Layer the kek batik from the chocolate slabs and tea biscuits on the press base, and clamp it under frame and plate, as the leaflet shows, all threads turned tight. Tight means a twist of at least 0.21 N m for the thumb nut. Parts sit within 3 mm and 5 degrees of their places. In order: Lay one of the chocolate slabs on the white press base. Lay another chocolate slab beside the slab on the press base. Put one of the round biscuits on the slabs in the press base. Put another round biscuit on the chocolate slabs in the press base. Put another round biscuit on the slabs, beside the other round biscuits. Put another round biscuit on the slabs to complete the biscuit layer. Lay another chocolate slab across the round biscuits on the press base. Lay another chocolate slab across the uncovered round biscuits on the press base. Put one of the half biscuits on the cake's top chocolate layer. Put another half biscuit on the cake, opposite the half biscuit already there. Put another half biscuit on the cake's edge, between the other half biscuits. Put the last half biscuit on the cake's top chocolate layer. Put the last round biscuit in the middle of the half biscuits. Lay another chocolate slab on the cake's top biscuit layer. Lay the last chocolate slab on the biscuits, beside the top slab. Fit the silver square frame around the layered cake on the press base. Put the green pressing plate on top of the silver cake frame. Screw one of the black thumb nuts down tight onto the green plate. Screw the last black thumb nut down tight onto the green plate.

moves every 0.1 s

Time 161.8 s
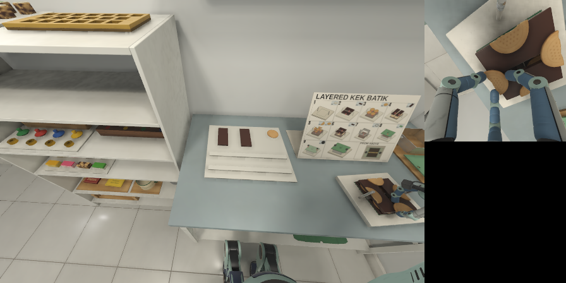C550 R666629282500600500583500556037t500474646i526514647m478511646e596523256

hold
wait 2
Rt500501500i495498499m501501500
Rt500498500i499500499m498503500
Rt500494501i502502500m494505501
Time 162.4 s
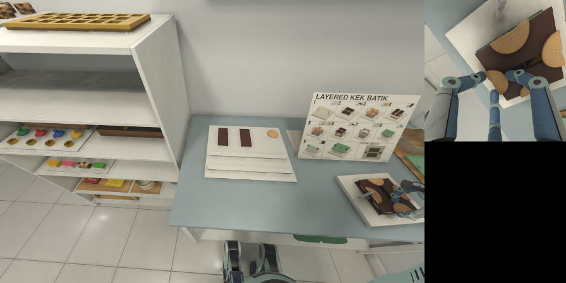C550 R666629282500600500583500556038t500473646i526515647m477512646e596523256

Rt500493501i504502500m493505501
Ri504502500m494504501
Ri502501500m497502500
hold
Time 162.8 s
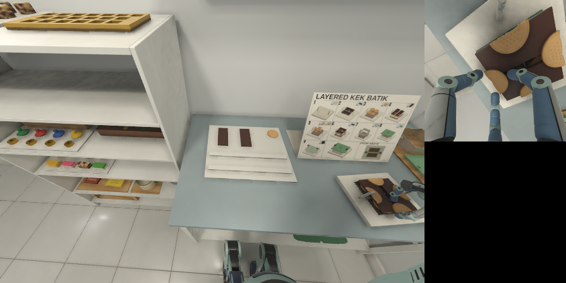C550 R666629282500600500583500556052t500466647i529517647m471517647e596523256

hold
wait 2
R500498501500499500500
R501497503
R501498502500499500500
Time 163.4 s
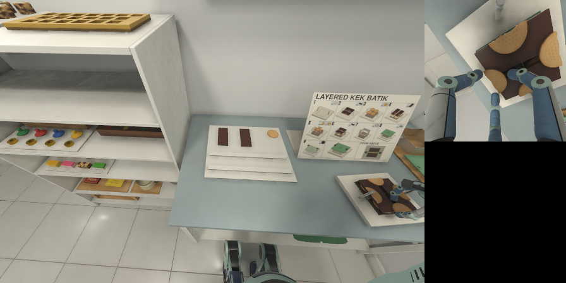C550 R667628282500600500582500557052t500466647i529517647m471517647e596523256

hold
hold
Rt500513500i489494500m510494500
hold
Rt500513499i489493499m511494500
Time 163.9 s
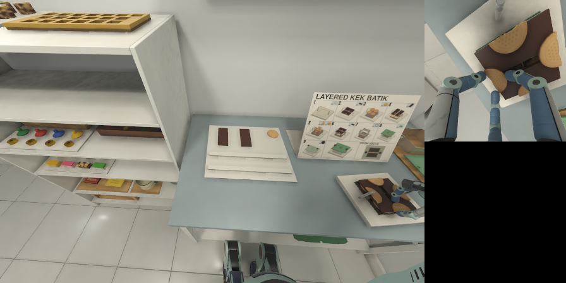C550 R667628282500600500582500557040t500473647i525514647m475514647e596523256

Ri499500499m505498500
Rm506498499
Rt500502499i494497498m504499498
Rt500505498i490494497m508497497
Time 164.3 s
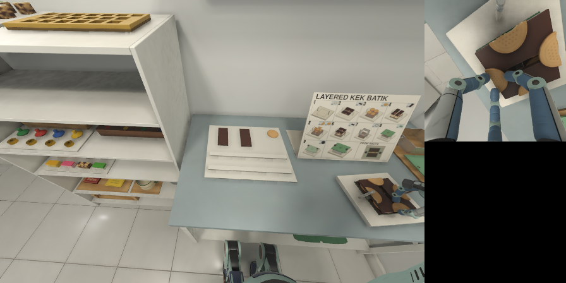C550 R667628282500600500582500557029t500481647i523513647m480510647e596523256

Ri489494497m507497497
hold
hold
R500500501i492495497
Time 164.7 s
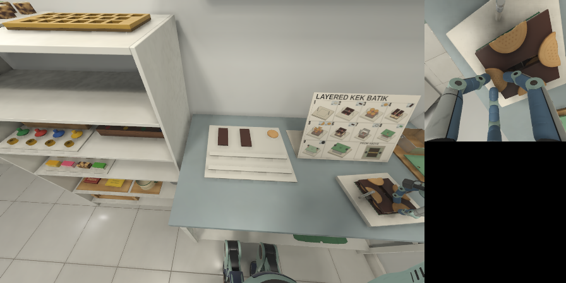C550 R667627282500600500582500557025t500482646i521512647m482507646e596523256

R500499501
hold
hold
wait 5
R499500498500499500500
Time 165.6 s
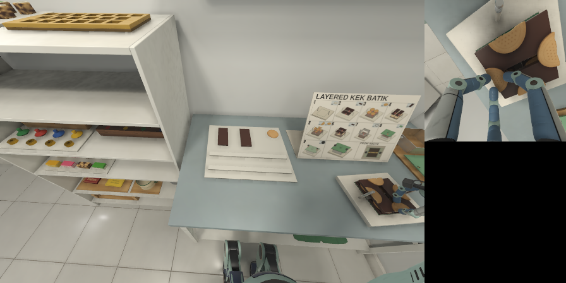C550 R667627283500600500582500557024t500482646i521512647m483507645e596523256

R499500497500497500500
hold
hold
hold
R499501500
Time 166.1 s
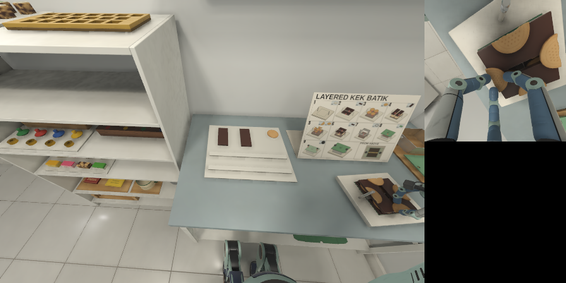C550 R666627282500600500581500559024t500483646i521512647m483506645e596523255

hold
hold
hold
Rt500501499i493495497m504501499
Rt500496500i497498498m499504500
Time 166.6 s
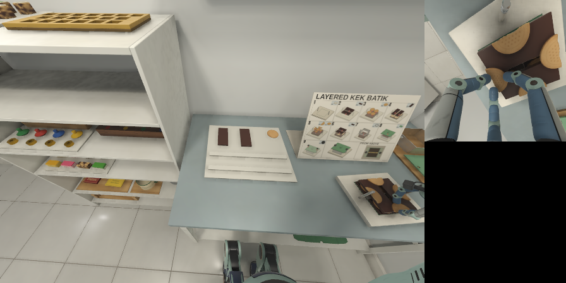C550 R666627282500600500581500559024t500483646i521513647m482506645e596523255

Rt500491501i502501499m495507501
Rt500490501i504502499m493508501
Rt500492501i504502500m494506501
Rt500496500m496502500
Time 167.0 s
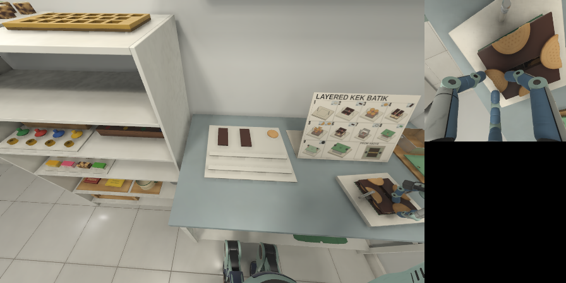C550 R666627282500600500581500559039t500472647i524514646m477514646e596523255

Rt500499500
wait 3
R501502500500502500500
R501503500500504500500
R501502501
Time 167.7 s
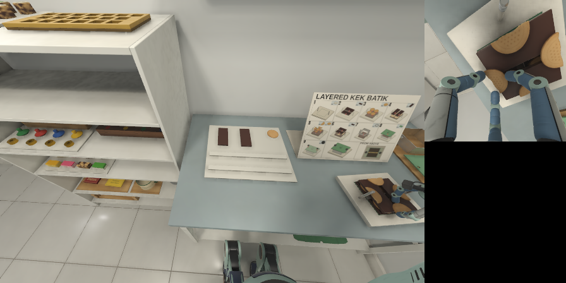C550 R666628282500600500582500557041t500471647i525514646m475514646e596523256

R500500503500501500500
hold
R500500502
hold
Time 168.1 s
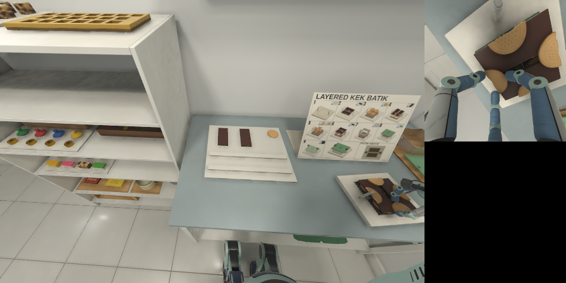C550 R666628283500600500583500556041t500471647i525514646m475514646e596523256

hold
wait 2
R500500499
R500500498
hold
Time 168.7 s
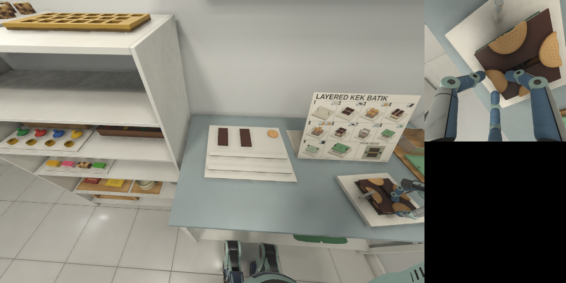C550 R666628282500600500583500556041t500471647i525514646m475514646e596523256

hold
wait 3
R500498500t500488500i511506500m490506500
R500496500t500485500i513508500m487508500
R500495500
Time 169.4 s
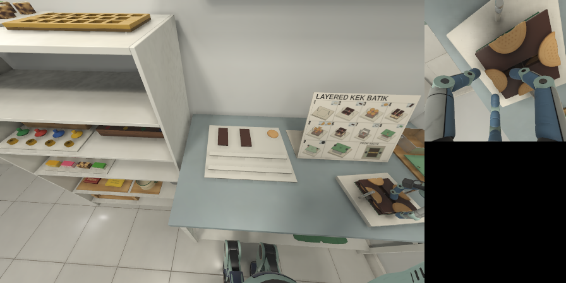C550 R666627282500600500583500556064t500459647i534520647m465520646e596523256

R500495501
R500497505m498501500
R500499509
R500500512
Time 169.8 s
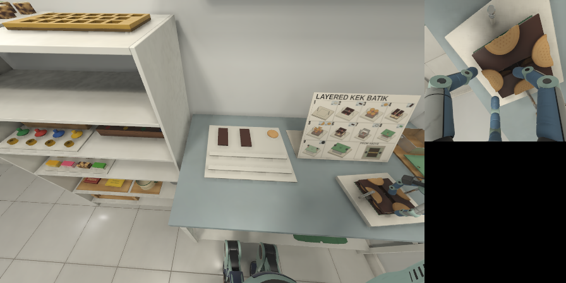C550 R666626284500600500583500556071t500456647i538522646m462522646e596523256

R500500513
R500500511
R500500507
R500501503
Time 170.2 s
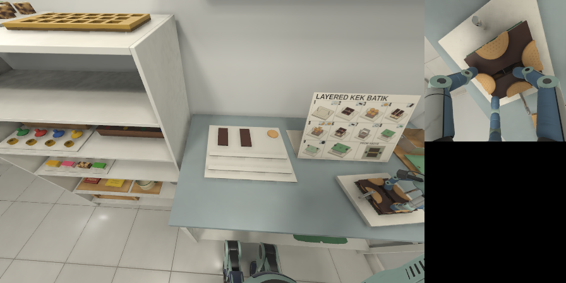C550 R666626289500600500583500556071t500456647i538522646m462522646e596524258

R500502501
R500504500
R500504500
R500504500
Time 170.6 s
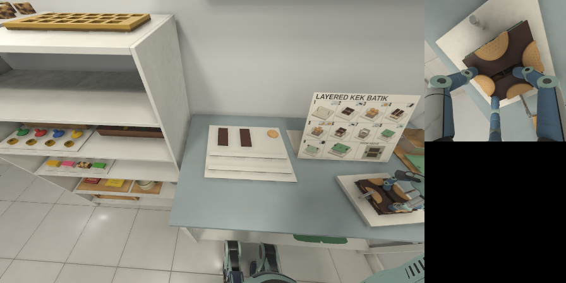C550 R666627289500600500583500556071t500456647i538522646m462522646e596525258

hold
R500501500
hold
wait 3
R498500500
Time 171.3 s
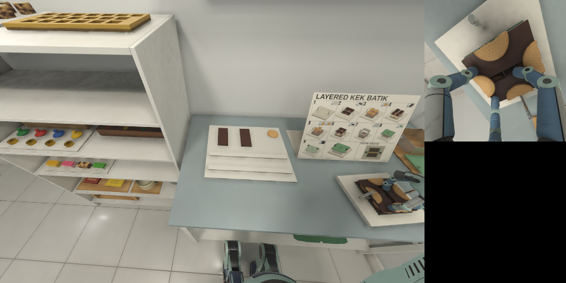C550 R666628289500600500583500556071t500456647i538522646m462522646e597525258

R496500500
hold
R498500500
hold
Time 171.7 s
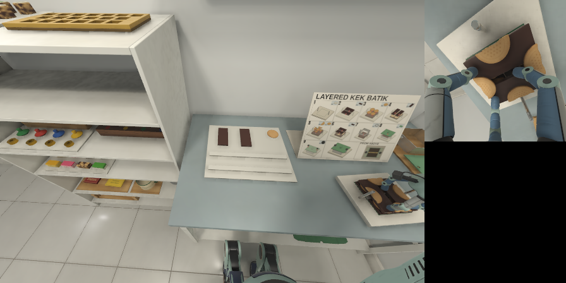C550 R665628289500600500583500556071t500456647i538522646m462522646e596524258

R498500500
R498500500
hold
R499500500
hold
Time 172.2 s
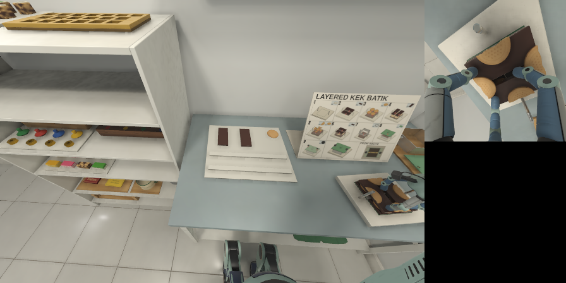C550 R664628289500600500583500556071t500456647i538522646m462522646e595524258

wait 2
R501500500
R502500500
R502499500
R501498500
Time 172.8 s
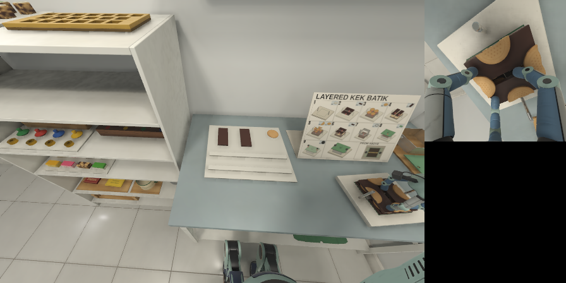C550 R665628289500600500583500556071t500456647i538522646m462522646e596524258

R500498500
hold
hold
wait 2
R498481501t500503500i497498500m503498500
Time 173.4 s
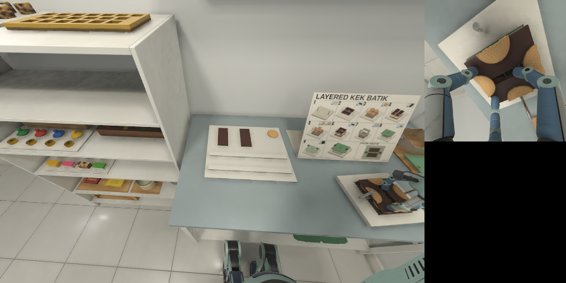C550 R665627289500600500583500556071t500456647i538522646m462522646e595524258

R493463504t500507499i492495499m508496499
R477461513500495500500t500503500i497498500m503499500
R460471522500488501500t500499500i502501500m499501500
R448483529500482501500
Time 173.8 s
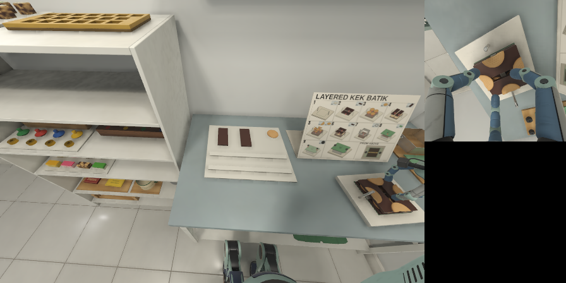C550 R658614293501600500580499560061t500461646i533519646m467520646e585518256

R443494532500477500500t500498500
R441500532500474500500
R440500532500472501500
R442500533500472501500
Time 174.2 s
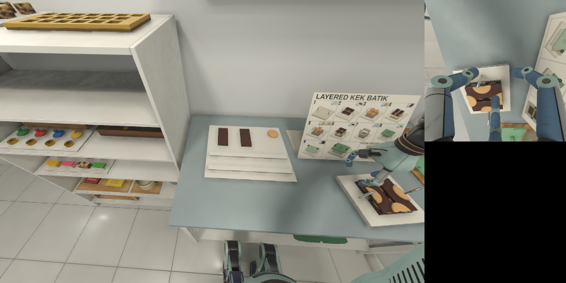C550 R630611308501600500550500587067t500458646i536521646m464521646e572514255

R442500534500472501500
R443500536500472501500
R446501538500472501500
R448501543500473501500
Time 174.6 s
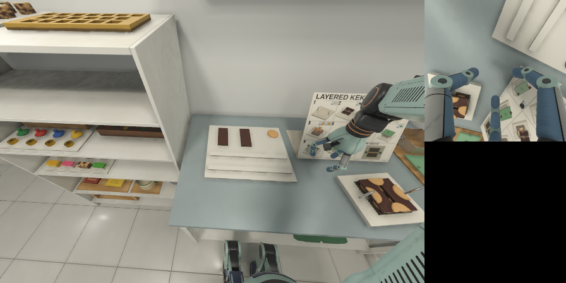C550 R606611323501600499510501600067t500458646i536521646m464521646e565513257

R451501547501476501500
R458501552501482501500
R466501557501487502500
R478501562
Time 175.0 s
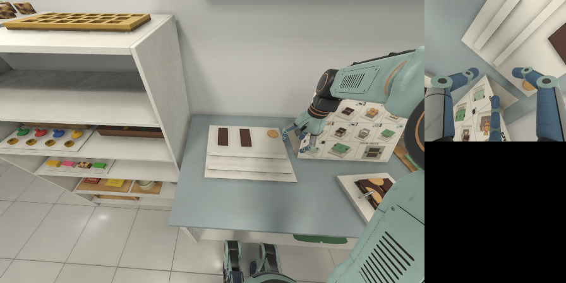C550 R588611345501600500481501598067t500458646i536521646m464521646e564519268

R488502566500498501500
R496504567
R500510565
R501526550
